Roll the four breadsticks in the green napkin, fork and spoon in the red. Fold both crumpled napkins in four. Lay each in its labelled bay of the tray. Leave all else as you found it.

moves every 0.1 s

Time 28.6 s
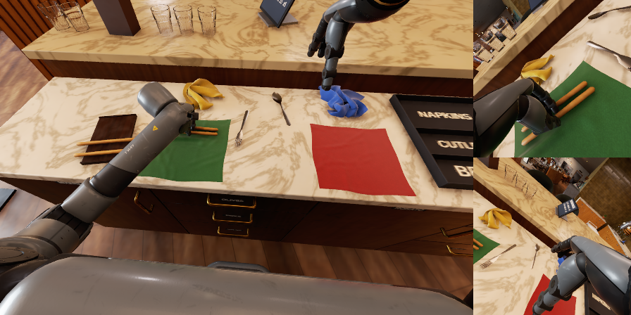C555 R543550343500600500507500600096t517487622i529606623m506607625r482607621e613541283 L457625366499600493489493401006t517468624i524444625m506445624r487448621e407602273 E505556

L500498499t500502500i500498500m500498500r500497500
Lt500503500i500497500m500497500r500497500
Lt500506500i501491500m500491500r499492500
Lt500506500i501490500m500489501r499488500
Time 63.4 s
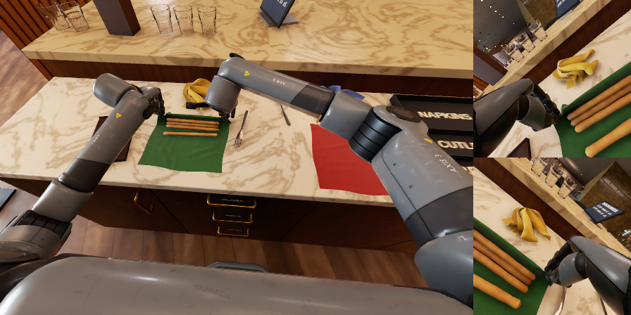C555 R488617378501599512507488599000t515539624i524551625m506550625r487548620e567564308 L429619381501599512494512401000t515460624i524450625m506450625r487452621e400598269 E505556

R500499498502500500500 L500499498501500500500
R500498496503500499500 L499499495503500500500
R500498493505500499500 L499499492505500499500
R499498491506500500500e507494500 L499499490506500499500
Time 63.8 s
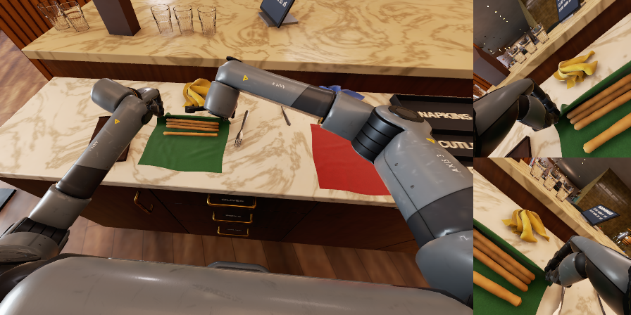C555 R488616376501598517506483598000t515539624i524551625m506550625r487548620e568564308 L429618379502598517494517402000t515460624i524451624m506450625r487452621e400599265 E505556

R499499489507500500500e506492501 L499498489508500500500
R500499489508500499500e504492501 L499498489508500500500
R500500489508500499500e503493501 L499500489508500499500
R500500490508500499500e503493501 L499501489508500499500
